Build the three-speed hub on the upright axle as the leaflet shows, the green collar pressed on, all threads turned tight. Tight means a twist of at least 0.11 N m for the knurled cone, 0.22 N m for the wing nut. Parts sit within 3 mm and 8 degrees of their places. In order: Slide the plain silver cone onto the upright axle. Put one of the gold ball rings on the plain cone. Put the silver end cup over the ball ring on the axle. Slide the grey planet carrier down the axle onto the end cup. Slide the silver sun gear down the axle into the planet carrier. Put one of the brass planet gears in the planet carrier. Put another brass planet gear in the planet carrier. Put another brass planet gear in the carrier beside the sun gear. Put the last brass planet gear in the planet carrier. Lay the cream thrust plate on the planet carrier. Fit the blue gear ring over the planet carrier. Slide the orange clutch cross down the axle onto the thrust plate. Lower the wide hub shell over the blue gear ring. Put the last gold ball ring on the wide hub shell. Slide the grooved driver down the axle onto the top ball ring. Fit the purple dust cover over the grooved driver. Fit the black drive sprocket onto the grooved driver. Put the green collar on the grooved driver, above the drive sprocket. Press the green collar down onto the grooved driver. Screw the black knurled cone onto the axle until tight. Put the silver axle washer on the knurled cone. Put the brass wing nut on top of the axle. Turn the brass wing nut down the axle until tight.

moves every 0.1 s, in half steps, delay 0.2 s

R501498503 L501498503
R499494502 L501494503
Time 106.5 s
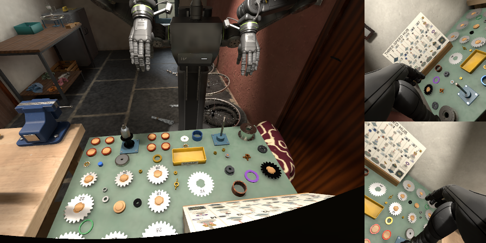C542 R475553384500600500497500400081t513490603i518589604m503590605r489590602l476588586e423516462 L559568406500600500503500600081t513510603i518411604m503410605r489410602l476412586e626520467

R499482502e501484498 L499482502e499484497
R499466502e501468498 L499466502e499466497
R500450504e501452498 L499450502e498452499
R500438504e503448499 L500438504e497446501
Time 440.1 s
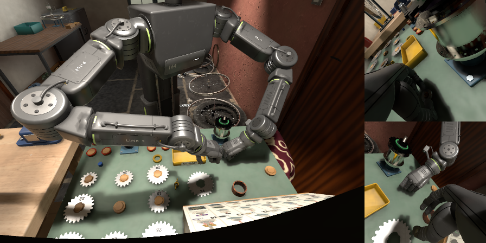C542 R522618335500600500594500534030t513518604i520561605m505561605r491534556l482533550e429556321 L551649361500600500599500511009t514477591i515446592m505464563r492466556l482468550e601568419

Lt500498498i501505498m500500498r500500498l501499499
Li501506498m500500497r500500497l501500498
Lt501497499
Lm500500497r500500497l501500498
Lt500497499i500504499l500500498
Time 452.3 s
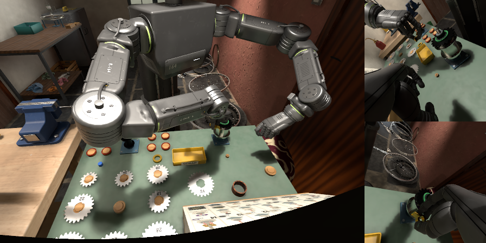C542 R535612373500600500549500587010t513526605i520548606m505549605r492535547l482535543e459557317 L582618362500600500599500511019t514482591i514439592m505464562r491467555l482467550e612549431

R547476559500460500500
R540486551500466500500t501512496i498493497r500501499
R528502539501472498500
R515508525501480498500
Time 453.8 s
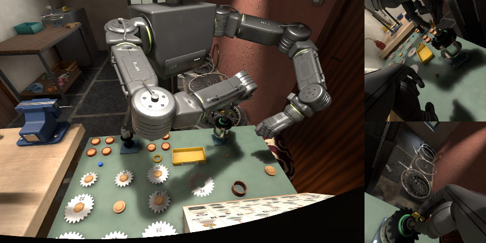C542 R547608387500600500515500599010t513526604i520547605m505549605r492536547l482535543e485558323 L583618362500600500599500511019t514482591i514439592m505464562r491467555l482467550e612549431

R497500501
hold
hold
R496500502
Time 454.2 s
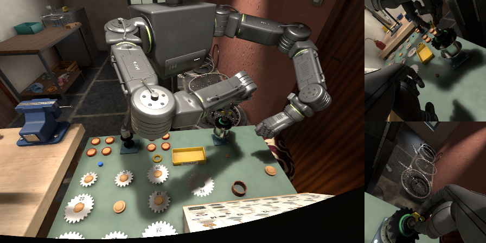C542 R547608387500600500515500599010t513526604i520547605m505549605r492536547l482535543e485557323 L583618362500600500599500511019t514482591i514439592m505464562r491467555l482467550e612549431

R494502503
R494506503
R496508502
R497512501
R497514501
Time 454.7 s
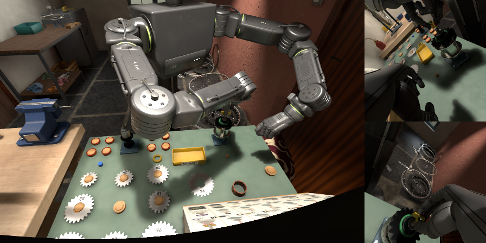C542 R546609387500600500515500599010t513526604i520547605m505549605r492536547l482535543e484558323 L583618362500600500599500511019t514482591i514439592m505464562r491467555l482467550e612549431

R497516501
R497514501
R497512501
R497512501
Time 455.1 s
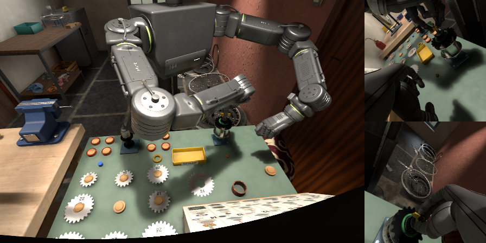C542 R546611387500600500515500599010t513526604i520547605m505549605r492536547l482535543e484559324 L583618362500600500599500511019t514482591i514439592m505464562r491467555l482467550e612549431

hold
hold
hold
hold
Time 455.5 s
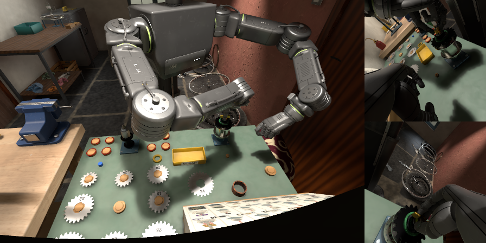C542 R546614387500600500515500599010t513525604i520547605m505549605r492536547l482535543e484560324 L583618362500600500599500511019t514482591i514439592m505464562r491467555l482467550e612549431

hold
R499500502499530502500
R499500502499558502500
R499498502500578500500
R499498502501580498500t501510498i499496499m500496499
R499498502501558498500t501503500i500499500m500498500
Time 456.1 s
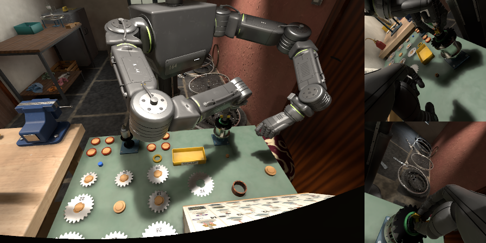C542 R547614387499600499535501594010t512525604i520547605m505549605r492536547l482535543e481559322 L583618362500600500599500511019t514482591i514439592m505464562r491467555l482467550e612549431

Rt501499500i500501500m500500499
Rt502499500i500502500m500500499
Rt502498500i500502500m500501500
Rt501498500i500503500m500502500
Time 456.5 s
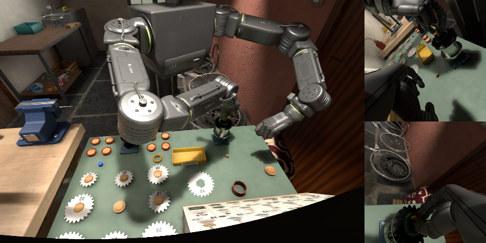C542 R547614387500600500562500579013t511524605i520547605m506551605r492536547l482535543e478560321 L582618362500600500599500511019t514482591i514439592m505464562r491467555l482467550e612549431

Rt501495500i500507500m500506500r500499501l500499501
Rt500497500i500508500
Rt500499500r500498505l500499502
Rt500501500m500502500r500499504l501499505
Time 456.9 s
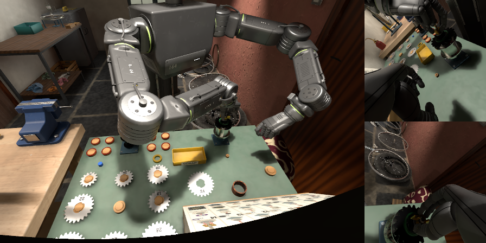C542 R547614387500600500562500578018t512521605i520551605m506553605r492536547l482535543e478560321 L583618362500600500599500511019t514482591i514439592m505464562r491467555l482467550e612549431

R497496501
R499484502503500499500i500501500r500500502l500500503
R499472502505498499500
R501470503514492496500r500500502l500500501
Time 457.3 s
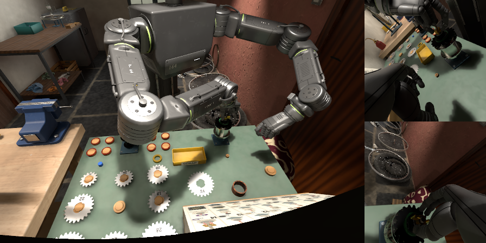C542 R547613387500600500562500578024t513520605i520557605m506557605r492534552l482533548e477559321 L583618362500600500599500511019t514482591i514439592m505464562r491467555l482467550e612549431

R502478501522486494500l501499502
R503484502530484492500r500500502
R506488501533482491500
R505490503528484491500
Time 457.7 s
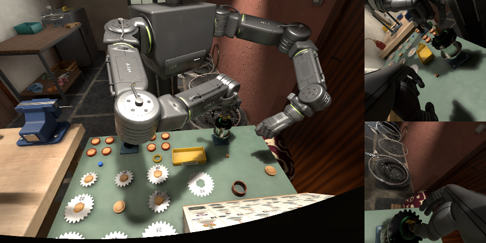C542 R547609388501600507559494581024t513521605i520558605m506558605r492534553l482533549e476559320 L583618362500600500599500511019t514482591i514439592m505464562r491467555l482467550e612549431

R503494502523488492500r500500501
R502496501
hold
hold
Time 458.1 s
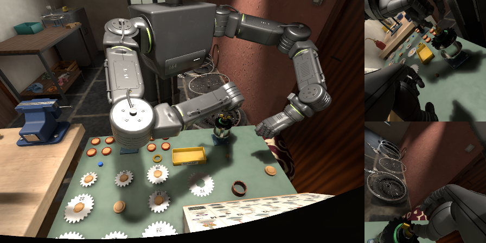C542 R549607389505597524550477583024t513521605i520558605m506558605r492534555l482533550e473565321 L583618362500600500599500511019t514482591i514439592m505464562r491467555l482467550e612549431

hold
hold
Rt513506500i501509501m500504502r500499501
Rt533520493i502530498m500519504r500498512l500500504
Rt542537481i502549487m499546498r497520539l497506524
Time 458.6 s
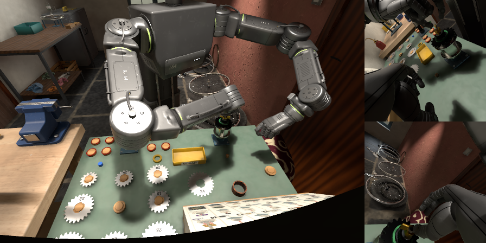C542 R549607389505596527549474583025t513521605i520558605m506558605r492534555l482533551e472566322 L583618362500600500599500511019t514482591i514439592m505464562r491467555l482467550e612549431

Rt530548468i501548479m498558485r494563540l488534536
Rt503550462i500530482m498548479r493588511l482564519
Rt492533474m499523486r496568488l487563497
Rt491515488i500506495m500509492r500524488l495534489
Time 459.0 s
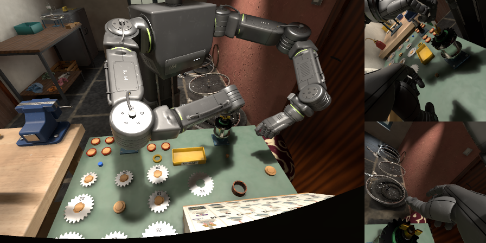C542 R549607389505596527549474583037t557554589i522604596m505601605r489552595l480539576e472566322 L583618362500600500599500511019t514482591i514439592m505464562r491467555l482467550e612549431

Rt498500500i498494505m500498501r501503497l500511492
Rt497489508i493469520m499468515r501479512l500497503
Rt490477511i492441522m500427505r503443510l505471512
Rt480467507i495434512m501421475r505423481l512440499
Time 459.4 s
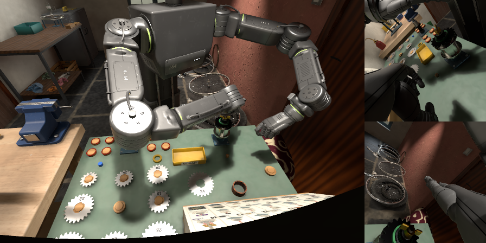C542 R549607389505596527549474583023t551585563i521617586m504625590r486615588l466598576e472566322 L583618362500600500599500511019t514482591i514439592m505464562r491467555l482467550e612549431

Rt473464497i499457502m502447458r505441460l514442474
Rt479473494i501480498r503475460l507465463
Rt488485497i500495499l505491475
Rt495495498i500497499m500499496
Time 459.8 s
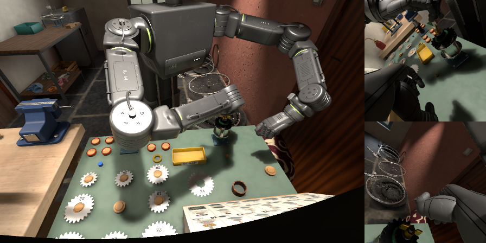C542 R549607389505596527549474583000t527548571i514547606m505538570r491535568l477535567e472566322 L583618362500600500599500511019t514482591i514439592m505464562r491467555l482467550e612549431

R498500503t497497499i501495499r500500498l501500497
R500508507i501496499m500500499e508500502
R505520512r500500499l500500499e510508506
R504528509e509512508
